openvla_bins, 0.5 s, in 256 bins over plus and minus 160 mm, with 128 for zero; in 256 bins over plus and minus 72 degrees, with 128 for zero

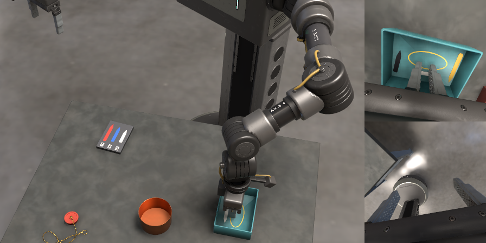R -417 -310 1680, 0 66 75, -74 -50 44, 110. L 137 239 1469, 0 66 75, -22 73 -65, 16. Camera 1275, 0 -67 -75

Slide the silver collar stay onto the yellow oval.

128 128 128 128 128 128 255 113 129 132 128 128 128 37
